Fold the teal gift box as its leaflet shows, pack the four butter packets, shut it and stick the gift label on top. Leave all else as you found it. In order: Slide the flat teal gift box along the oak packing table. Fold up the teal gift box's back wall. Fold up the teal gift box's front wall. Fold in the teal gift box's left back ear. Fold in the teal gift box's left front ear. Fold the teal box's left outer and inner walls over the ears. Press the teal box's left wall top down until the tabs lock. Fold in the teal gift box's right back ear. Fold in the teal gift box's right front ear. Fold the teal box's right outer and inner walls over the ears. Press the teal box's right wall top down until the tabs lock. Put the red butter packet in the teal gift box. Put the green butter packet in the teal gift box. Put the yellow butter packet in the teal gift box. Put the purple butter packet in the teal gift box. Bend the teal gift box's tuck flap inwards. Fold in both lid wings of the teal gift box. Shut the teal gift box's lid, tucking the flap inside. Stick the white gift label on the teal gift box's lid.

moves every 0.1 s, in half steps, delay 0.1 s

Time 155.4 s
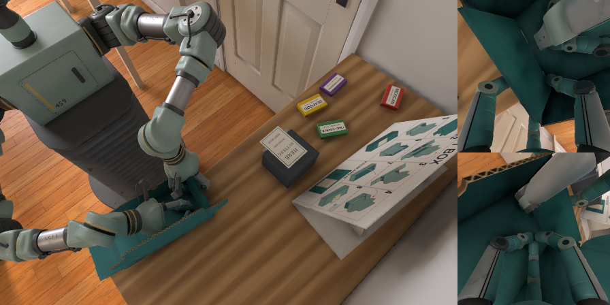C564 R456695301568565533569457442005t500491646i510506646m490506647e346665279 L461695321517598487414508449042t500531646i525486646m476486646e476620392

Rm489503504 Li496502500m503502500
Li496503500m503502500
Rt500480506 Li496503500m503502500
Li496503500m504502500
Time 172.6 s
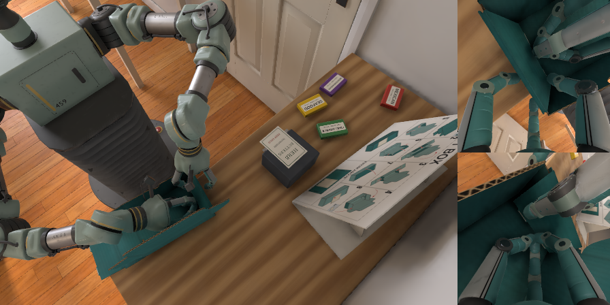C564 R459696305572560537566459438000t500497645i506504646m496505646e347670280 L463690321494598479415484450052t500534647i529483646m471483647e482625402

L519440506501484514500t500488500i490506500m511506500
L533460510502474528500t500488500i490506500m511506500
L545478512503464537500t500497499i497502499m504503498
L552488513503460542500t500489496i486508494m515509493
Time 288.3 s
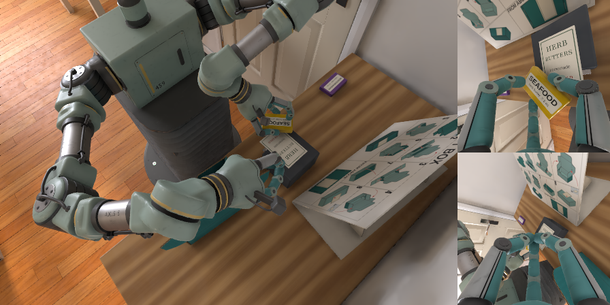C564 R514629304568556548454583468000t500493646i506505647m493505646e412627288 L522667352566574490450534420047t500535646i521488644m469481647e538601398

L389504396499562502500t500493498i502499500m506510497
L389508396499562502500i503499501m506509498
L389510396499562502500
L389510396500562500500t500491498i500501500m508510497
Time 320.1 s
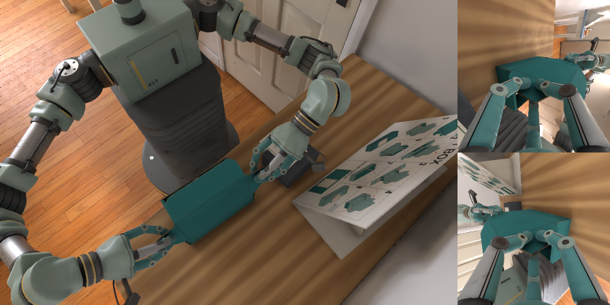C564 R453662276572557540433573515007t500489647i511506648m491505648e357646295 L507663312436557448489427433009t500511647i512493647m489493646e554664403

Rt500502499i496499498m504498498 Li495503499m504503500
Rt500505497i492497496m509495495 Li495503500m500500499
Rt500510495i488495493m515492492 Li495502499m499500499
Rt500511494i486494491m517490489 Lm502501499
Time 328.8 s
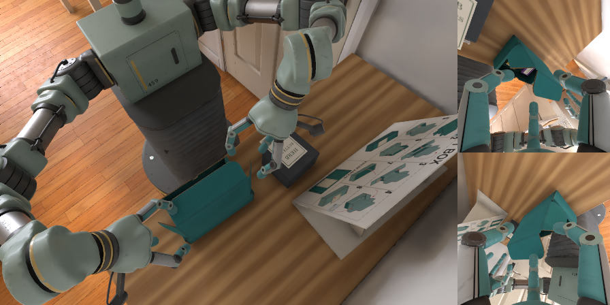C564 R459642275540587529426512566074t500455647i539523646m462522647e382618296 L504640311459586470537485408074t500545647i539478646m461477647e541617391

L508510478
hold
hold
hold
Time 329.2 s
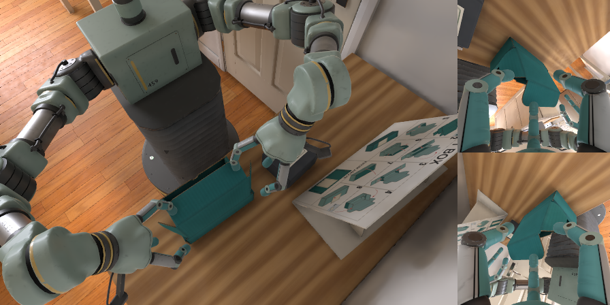C564 R459642275540587529426512566074t500455647i539523646m462522647e382618296 L505642307458587474535489407074t500545647i539478646m461477647e539617388

R503512518503500500500m499501500 L486512504500502503500m499500500
R505526534508500499500t500497500i503501500m497502500 L471526506500506506500t500503500i503498500m497498500
R499540544517494499500 L464538517503510515500
R488542545527490497500t500496500i503502500m497502500 L467540527505512522500t500504500i503498500m497498500
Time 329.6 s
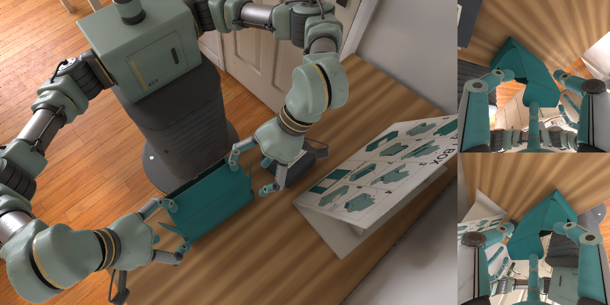C564 R460645278540586531426510567076t500454647i540523646m460523647e381622295 L502645307456586474533489406077t500546647i540477646m460477647e540620387

R479544543532486493500t500497500i503502500m496502500 L473540532506512529500t500504500i503498500m497498500
R480540541535486493500t500499500i501501500m498501500 L476538534508512531500t500502500i502499500m499499500
R486532535532490491500m499501500 L478532529505510531500m499500500
R492522528529496491500t500503500i497499500m502500500 L483522523504504530500t500497500i498501500m502501500
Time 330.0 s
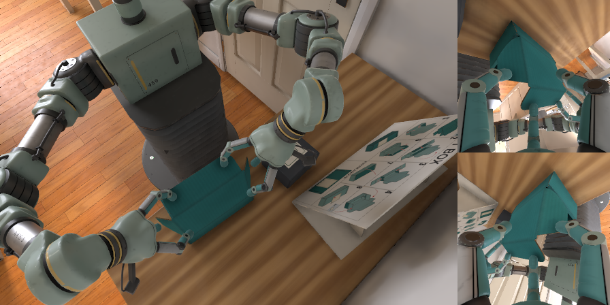C564 R457651285540579547422502563082t500451647i543524646m457524647e378628293 L498651311444580480529496404083t500550647i543475646m457475647e544627388

R496514520525502490500t500505499i494497499m507498499 L487514515499500528500t500495500i494504500m506504500
R498508517523504488500t500511499i486492498m515493498 L487510512499496528500t500489499i486508498m514508498
R500506516522502487500t500520496i476486494m526486494 L488508508498496527500t500480496i475514494m525514494
R503504515522498484500t500521495i474485492m527486492 L486506507495498527500t500479495i474515492m526514492
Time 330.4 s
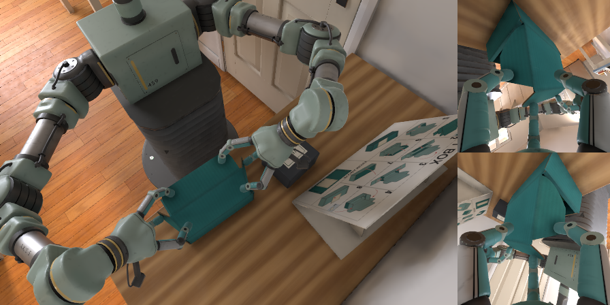C564 R456654289545567560422497562065t500459646i535520645m464520646e374637292 L494654314429568481528502404066t500542646i536480646m465480646e548639391

R505504515520494483500t500496502i505503502m496504502 L486504504492504528500t500504501i505497502m495496502
R506506518516490482500t500489503i514509505m486509504 L485506503489508525500t500511503i514491504m486491504
R500512524503486481500t500486503i520511505m481512505 L482510508484512515500t500513503i518489505m480489505
R493518533487484481500t500495501i513508502m487508502 L478514516479514503500t500504501i512493502m492496501
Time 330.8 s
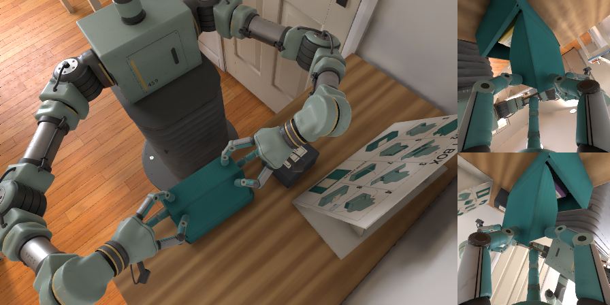C564 R457655291548556567420497560055t500463646i530517646m470517646e374641292 L492655314421558480526503404055t500538646i531483646m470483646e549645392

R485520539474484481500t500499500 L474518527475514489500i507496501m499499500
R479522543467486480500t500501500 L470522535470514480500i503498500m502501499
R478526541464488480500i501500500m501501500 L469526539470514474500i500500499m503501500
R477528539463490481500t500501500i498499500m503500499 L472530536468512473500i498501500m502501500
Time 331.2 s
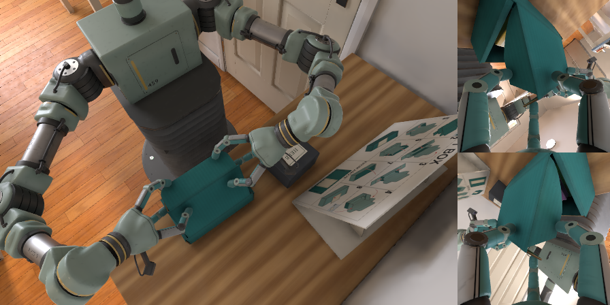C564 R455659296548558566415512552078t500458647i542525648m457524648e369644292 L488658317421557479518490402073t500542647i542475648m463479647e551649394

R480532536463492481500i496498500m505498499e443512514 L476534534468508470500i496502500m503500500
R480532533462496483500t500507499i493496499m507496499 L478534531468504470500i495503500
R484530528465498488500m506496499 L480532530474504472500i494503500
R486524525470498498500t500508499i493496499m506496499 L483526525484502473500i494504500
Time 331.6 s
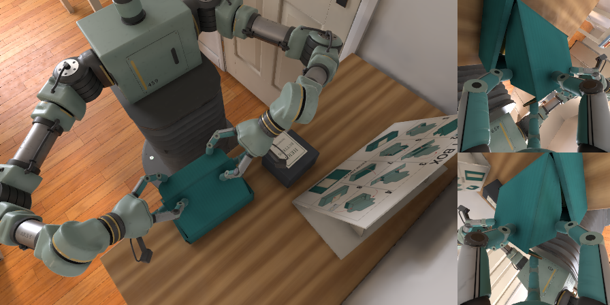C564 R452664301552566555415531543073t500459647i541524647m461523647e359646295 L484664323430565472510470405072t500542647i541476647m463479647e554650399

R490516518480500514500t500509499i494496499m505497499 L489518519504502474500i493504499m503501499
R491510511485502529500i494496499m505497499 L494510513519498474500t500498499i497502499
R495504506490502539500t500508499i494496499 L498504509532496475500t500499500i497502499m500501500
R496504505492504540500t500507498i494496499m505497499 L499502507535496478500i497502500
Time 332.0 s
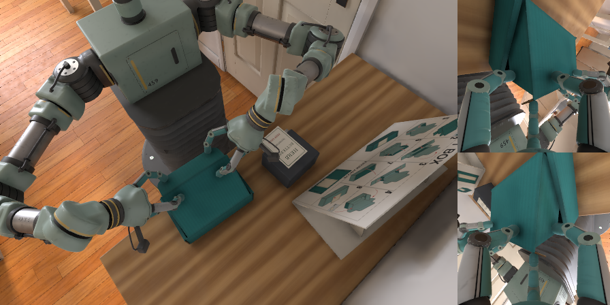C564 R450668304549575545414533538061t500465646i536521646m466520646e356645296 L483668326440575471504466406067t500541647i537479647m465480646e554646399

R497502503495502530500t500507499i494497499m505497500 L500500506526498485500i499501500
R497500503 L499500504515498492500
Ri499500500m502499500 L499498504
Rt500502500i502501501m499501500 L499496504501500498500
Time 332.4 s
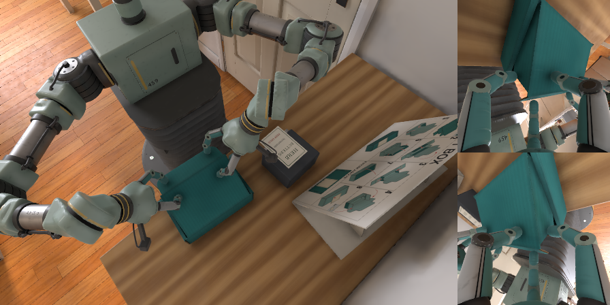C564 R449669304534584542409518538049t500470646i529517645m470517646e363639294 L483669327449584483503482402065t500541647i535480647m465480647e550638394

Rt500501500i503502501m498501500
Ri503502501m498502501
hold
Rt500501500i502501500
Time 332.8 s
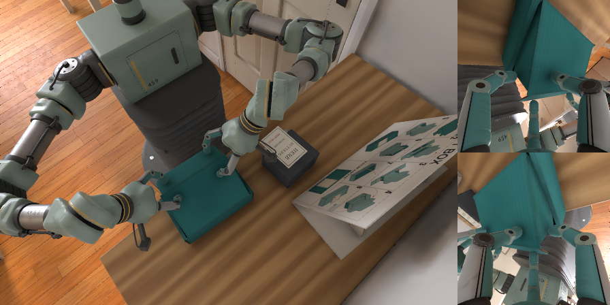C564 R449669304534584541409518538052t500470646i531518646m469518646e363639294 L483669327449584483503482402065t500541647i535480647m465480647e550638394

Rm499500500
R500494500499502502500t500501500
R509476481499506502500t500498500m499500500
R522458459498514506500t500494500
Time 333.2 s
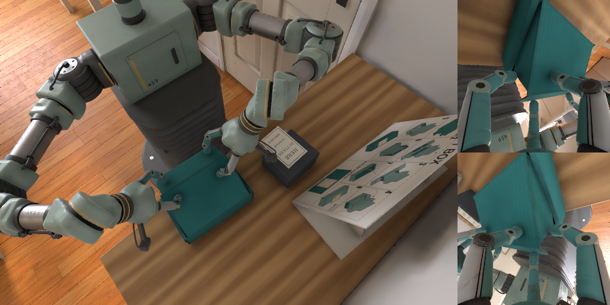C564 R449669304534584541409518538055t500469646i533519646m467519647e363639294 L483669327449584483503482402065t500541647i535480647m465480647e550638394

R550462435498526511500t500492500i501500500
R579482423497538516500
R601510426497544519500 L500500503m500499500
R612526438497546519500
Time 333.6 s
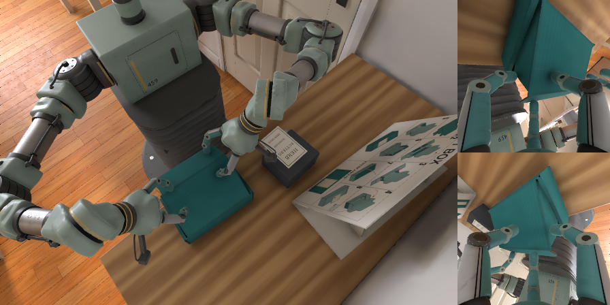C564 R455664294534586537414513549061t500462646i534519646m467519647e371634293 L483669327449584483503482402065t500541647i535480647m464480647e550638394

R620542458496544517500t500499500 Lm501499500
R625552478497542516500
R627560493497538516500 L500498503500502500500
R624566504497536513500
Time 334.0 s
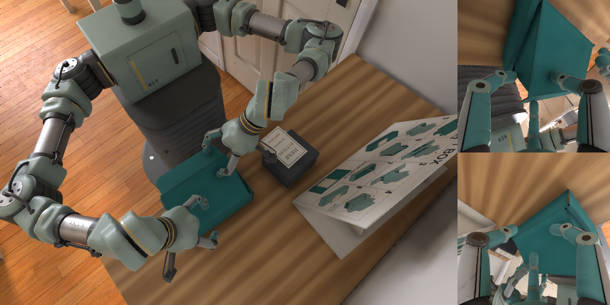C564 R477672285533591526430505571062t500461646i534519646m467519647e395634292 L483669327449584483503482402065t500541647i535480647m464480647e550638394

R612578523 L500498503
R594586538497514503500 Lt500499500i499500500
R557578544 L502502504492496491500t500495499i494503499m506503499
R521560537 L503504503483490483500t500493498i492504498m508505498
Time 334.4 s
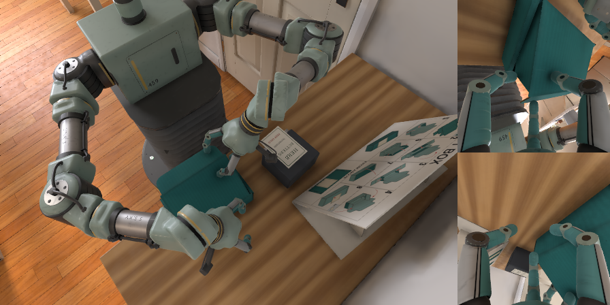C564 R495685288531593521440502580062t500461646i534519646m467519647e410641295 L483669327449584484502482402065t500540647i535480647m464479647e550638394

R500534524 L505508504476486476500t500495499
L506508502473486474500
L507508501474486472500i499501500
R499500502 L507508501474488472500
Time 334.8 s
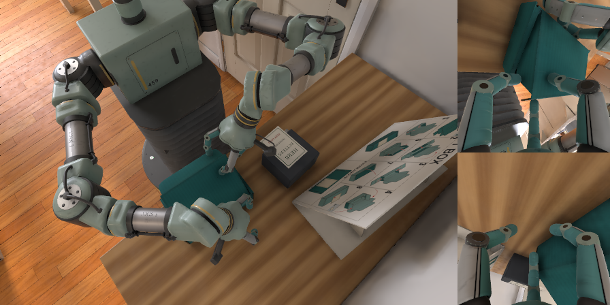C564 R497691292531593520440503580062t500461646i534519646m467519647e409644294 L484671327461587469505469405053t500535646i527484645m467482646e551635397

L507508498478490476500
Rm500501500 L505506497483492477500m505501500
L502504494487494478500t500496500i497502500m508503500
Rm500502500 L501504496490496481500m509503499
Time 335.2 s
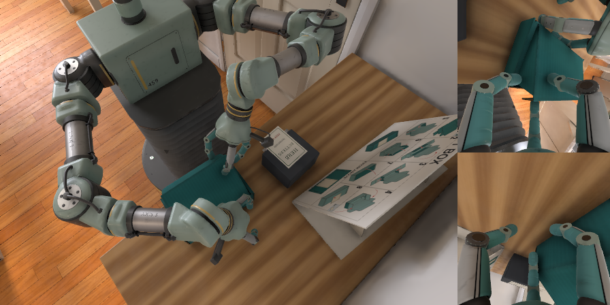C564 R497691291531593520440503580062t500461646i534519646m466518647e409644294 L486672326476587457506457410053t500534646i527484645m466482646e551632397

hold
L501502498495498493500
Rm499503500 Li499500500
hold
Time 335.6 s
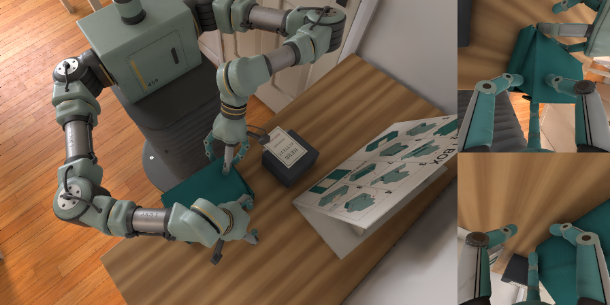C564 R497691291531593520440503580062t500461646i534519646m466518647e410644294 L486672326482587454504453412047t500530646i525486645m468483646e550631397

hold
L499498502500500500500
Rm500504500
hold
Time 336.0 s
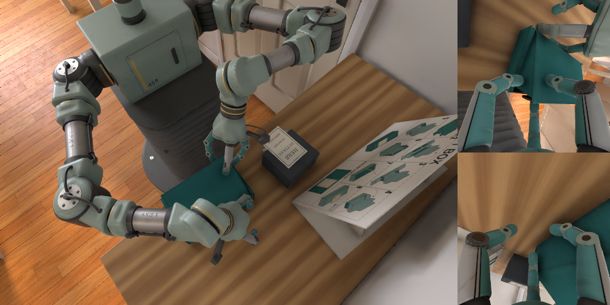C564 R497691291531593521440502580062t500461646i534519646m466518647e409644294 L486672326482586453504453412047t500530646i524486645m468483646e550631397

hold
Rm500504500
hold
L501500498
R499498504500498500500m500505500 L503502497501498496500
L504504495498498490500
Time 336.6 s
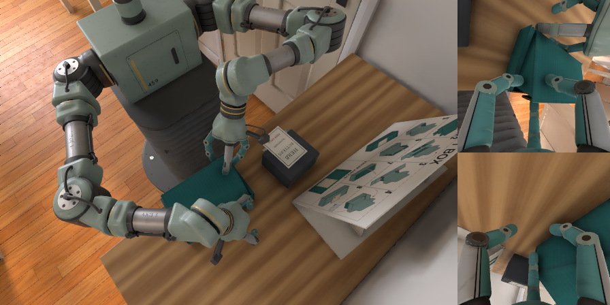C564 R497691291531593520440502580062t500461646i534519646m466519647e410644294 L486672326482586453504453412047t500530646i524486645m469483646e550630397

L504506493495496485500
Rm499505500 L502506494493496486500
L503504497495496490500
L497510503493496486500
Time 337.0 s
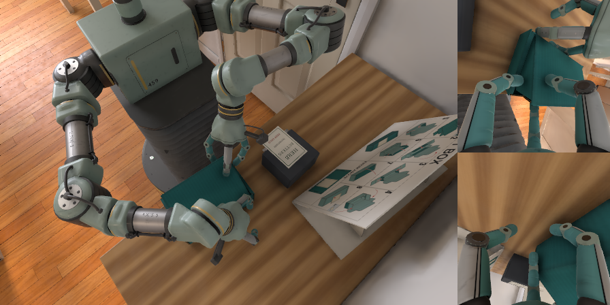C564 R497691291531593521440502580062t500461646i534519646m466519646e410644294 L486673325488586451502451413046t500530646i524486645m469483646e549629395

L492522512491492477500
Rm499506500 L488528516498492475500
L486524517513492482500t500496499i497502499m508504499
L488516514526494494500m507504499
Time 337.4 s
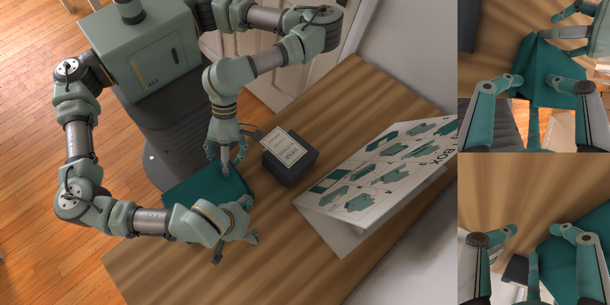C564 R497691291531593521440502580062t500461646i534519646m467519646e410644294 L486676326498585447500447415046t500531646i524486645m470483646e547626393

L488512514538496501500i498501500
Rm499505501 L490512512543498505500t500498499i501500500m502502499
L488514514546498508500t500499500i502499501m499501500
L488520516545498509500t500501500i503498500m497500500
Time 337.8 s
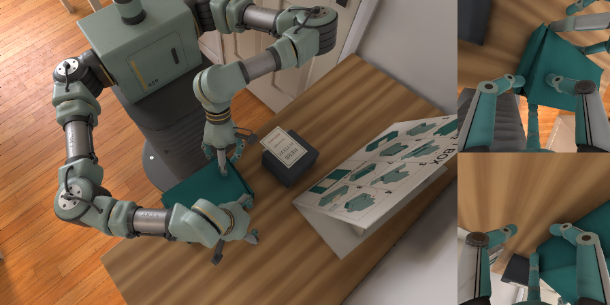C564 R497692292531593521440502580063t500461646i534519646m465522647e410644294 L484679328500594465502465406044t500532646i522487644m472483646e541623387

R499496502m500502500 L487524515545498509500t500503500i504498500m495498500
Rm501500500 L490520512535500509500i503498500m497499500
L492512509522500505500m499500500
Rm501497499
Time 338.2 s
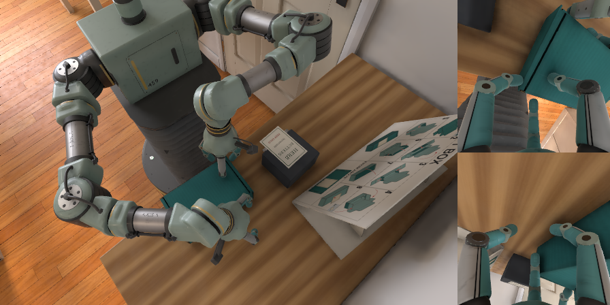C564 R497691291531593521440502580064t500461646i534519646m465524647e410644294 L483682330497599485504485401052t500536646i526485645m469482646e539624384

Rm501496499
L496502505504500501500t500498500
hold
Lt500497500
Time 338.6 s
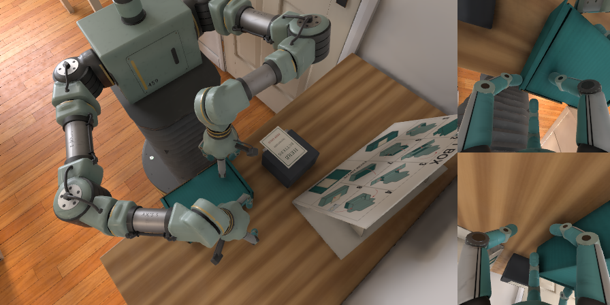C564 R497691292531593521440502580062t500461646i534519646m466520646e410644294 L483682331496599488504488401052t500537646i526485645m469482646e538624383

R503490500 L496494505
R508462491 L496472505t500497500
R515436486497494497500t500505500i496498500m504498500 L496442505t500497500
R523424491489474491500 L497400503t500501500i503498501
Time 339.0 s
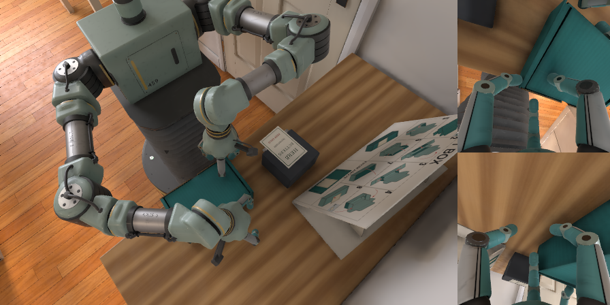C564 R497689290531593521440502580062t500461646i534519646m466520646e410643295 L482680331496599489504489401050t500534646i526485645m469482646e538624383

R531428501482452482500t500505500m504498500 L499386504i505497501
R537434506476436476500t500505500i496498500m504497500 L499410504t500503501m499499501
R542440510474432475500t500505500i496498500 Li503498501
R547444509474430475500t500505500m504498500 L499484502i502499501
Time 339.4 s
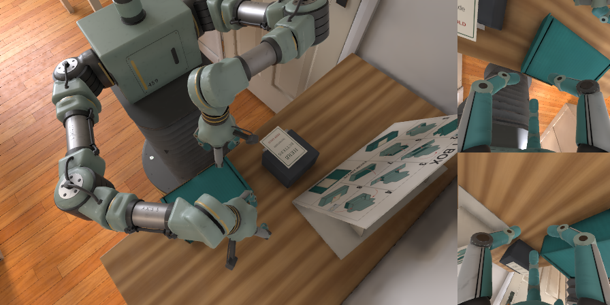C564 R504676290535591520419519556048t500469646i528516646m472516646e416635297 L482664331496599489504490401056t500536647i531482646m468482647e535612386

R553450512474430475500t500505500i496498500m504498500
R558456513473430474500t500505500i496498500m504498500
R554464514476436476500t500505500m503498500
R536476510483458483500t500505500i496498500m503498500
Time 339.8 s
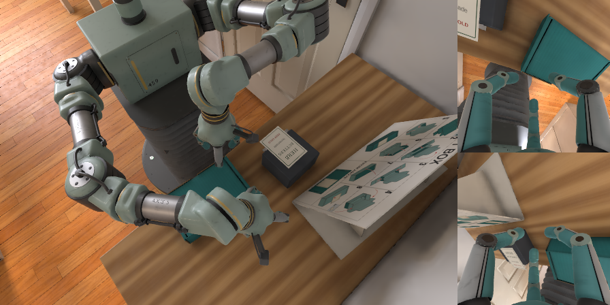C564 R513669291540589522408536517038t500475646i524514646m476514646e424631301 L482664331495599490504490401058t500536647i532482646m468481647e535612386

R518488507492478491500t500505500i497498500m503498500
Rt500505500i497498500m503498500
R499498502t500505500i497498500m504498500
Rt500505500i497498500m504498500
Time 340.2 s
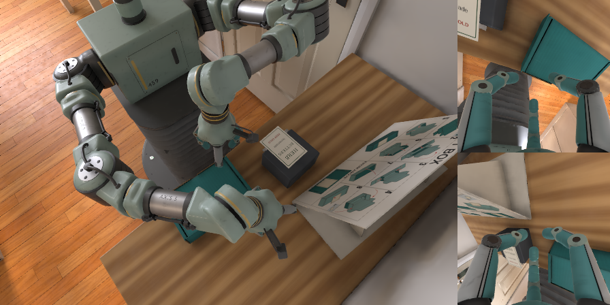C564 R516667292541588523409540507030t500480646i521512646m479512646e427630303 L482664331495599490504490401058t500536647i532482646m468481647e535612386

Rt500505500i496498500m504498500
Rt500505500i496498500m504498500
Rt500505500i496498500m504498500
Rt500505500i496498500m504498500
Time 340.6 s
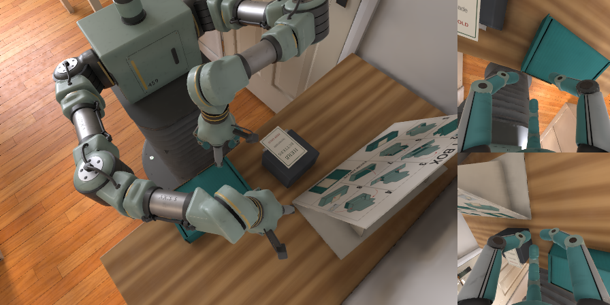C564 R516667292541588523409540507019t500486646i517510646m483510646e427630303 L482664331495599490504490401058t500536647i532482646m468481647e535612386

R495496503t500505500i496498500m504497500
Rt500505500i496498500m504497500
Rt500505500i496498500m504497500
Rt500504500i496497500m504498500
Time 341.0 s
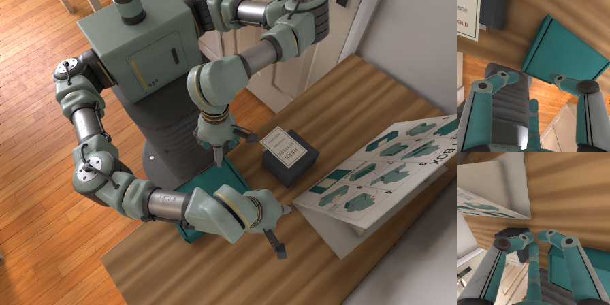C564 R515667292541588523409540507008t500493647i513508646m488507646e426630302 L482664331495599490504490401058t500536647i532482646m468481647e535612386

Ri496497500m504498500
Ri496497500m504498500
Ri496497500m505497500
Ri495497500m505497500 B498496501
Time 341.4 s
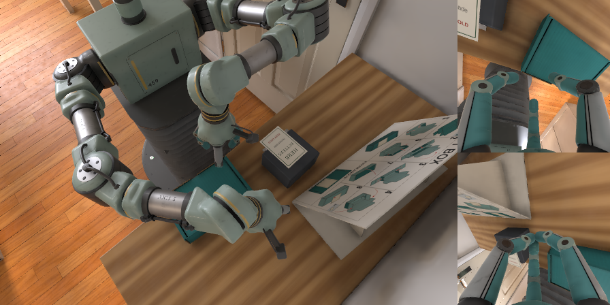C564 R515667292541588523409540507002t500495647i509505647m491505647e426630302 L482664331495599490504490401058t500536647i532482646m468481647e535612386

Ri496498499m504498499 B494488503
Rt500505497i494497496m506496496 B489476505
Ri494497496m506496496 B484465507
B479456509
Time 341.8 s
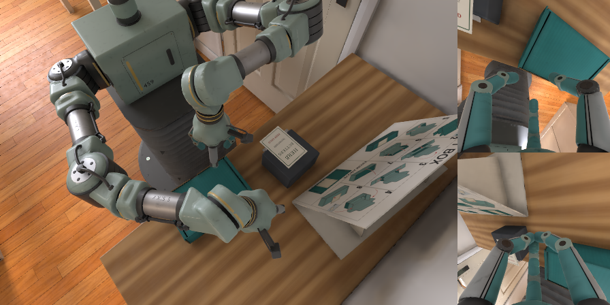C564 R511667292540589523408540506000t500494647i507504647m493504647e422630301 L477664331495599489505490401058t500536647i532482646m468481647e530612386

Rt500505498 B476449510
B474443511
B473440512
B472440513
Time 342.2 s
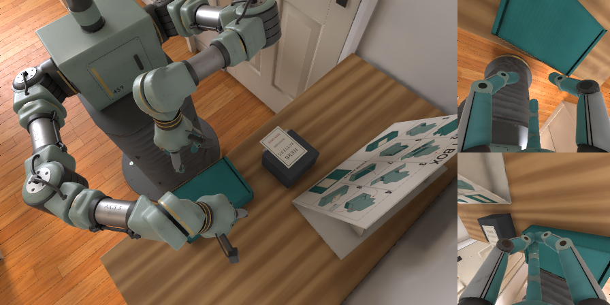C564 R489667290540588524409540503000t500494647i507504647m493504647e402630297 L454664328496599489508490401058t500536647i532482646m468481647e508612384

R499500502m505497497 B473442512
B475447511
Rt500504498 B478453510
Rm505497497 B482461508
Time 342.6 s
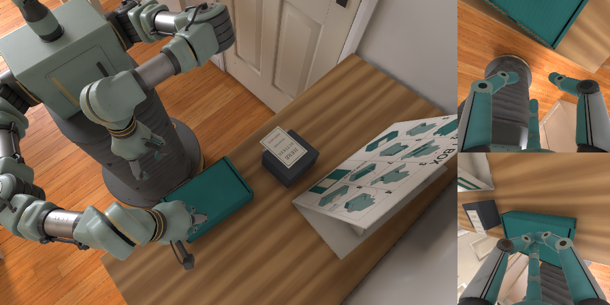C564 R465667287539588526409541500000t500495647i507505647m493505647e376630291 L429664323497599489512490401058t500536647i532482646m468481647e478612382

B486471506
Ri495497497 B491482504
hold
Ri496498497
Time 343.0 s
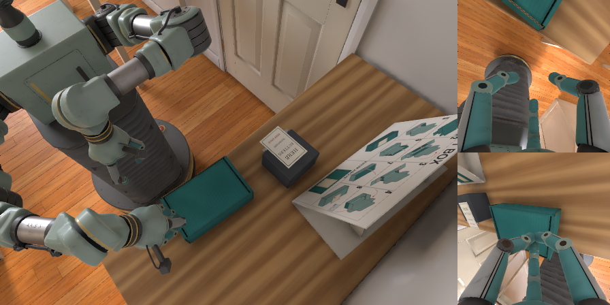C564 R457667286539588527409541499000t500495647i507505647m493505647e369630289 L421664322497599489513490401058t500536647i532482646m468481647e469612382

hold
Rm505498497
Rt500503498
hold
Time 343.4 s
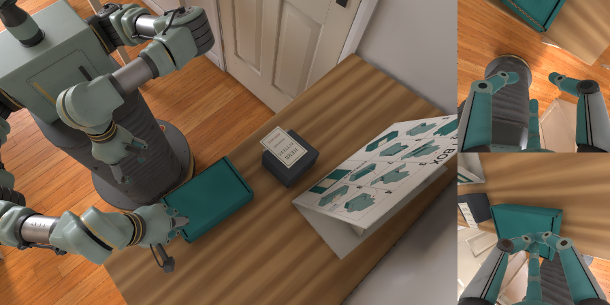C564 R459667287539588527409540499000t500495647i508505646m493505647e369630289 L422664322496599489513490401058t500536647i532482646m468481647e469612382

Rt500503498m504497497
hold
Rt500503498
hold
